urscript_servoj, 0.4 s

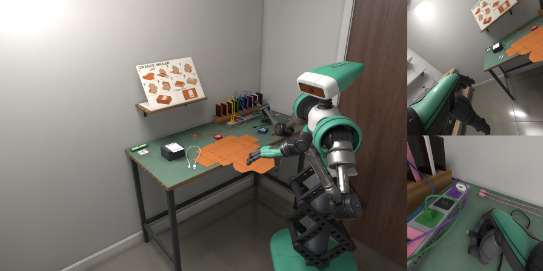R joints 29 29 71 68 -40 -67 75, 203 -841 847, 25 -31 -91, -77 -64 0, 3, tips 18 32 107, 18 57 109, 6 43 74, -10 40 66, -21 39 60. L joints 7 48 45 132 85 -96 -6, 370 342 1129, 24 -13 -96, -84 46 -27, 96, tips 15 12 123, 21 -106 124, 4 -106 125, -13 -107 122, -28 -104 102. Torso joints 273. Base. Camera 529 1394 1763, 7 -91 -42, -100 -6 -4
servoj([0.5010, 0.5123, 1.2442, 1.1881, -0.6906, -1.1773, 1.3045]) # right
rq_move(246) # right
set_thumb([0.018, 0.032, 0.107]) # right
set_index([0.018, 0.057, 0.109]) # right
set_middle([0.006, 0.043, 0.074]) # right
set_ring([-0.010, 0.040, 0.066]) # right
set_little([-0.021, 0.039, 0.060]) # right
servoj([0.1254, 0.8312, 0.7778, 2.3069, 1.4828, -1.6818, -0.1118]) # left
rq_move(0) # left
set_thumb([0.015, 0.012, 0.123]) # left
set_index([0.021, -0.106, 0.124]) # left
set_middle([0.004, -0.106, 0.125]) # left
set_ring([-0.013, -0.107, 0.122]) # left
set_little([-0.028, -0.104, 0.102]) # left
set_torso([0.273])
set_base([0.000, 0.000, 0.0000])

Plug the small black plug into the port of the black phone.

servoj([0.5054, 0.5132, 1.2421, 1.2004, -0.6889, -1.1934, 1.2943]) # right
rq_move(255) # right
set_thumb([0.018, 0.038, 0.104]) # right
set_index([0.019, 0.052, 0.105]) # right
set_middle([0.006, 0.043, 0.070]) # right
set_ring([-0.010, 0.040, 0.062]) # right
set_little([-0.020, 0.039, 0.057]) # right
servoj([0.1255, 0.8309, 0.7788, 2.3067, 1.4834, -1.6824, -0.1122]) # left
